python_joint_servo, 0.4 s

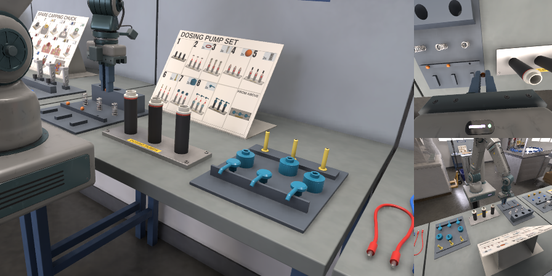R joints -10 20 13 126 -7 34 29, 426 146 109, 0 1 -100, -1 -100 -1, 10. Torso joints 562. Base. Camera -199 -610 339, 78 51 -36, 57 -82 8
arm.servo_j([-0.172, 0.350, 0.231, 2.199, -0.127, 0.597, 0.506])
arm.gripper.move(0.010)
torso.move(0.562)
base.move(0.000, 0.000, 0.000)

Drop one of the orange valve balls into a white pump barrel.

arm.servo_j([0.061, 0.201, 0.204, 2.251, -0.052, 0.692, 0.190])
arm.gripper.move(0.008)
base.move(0.000, 0.000, 0.001)
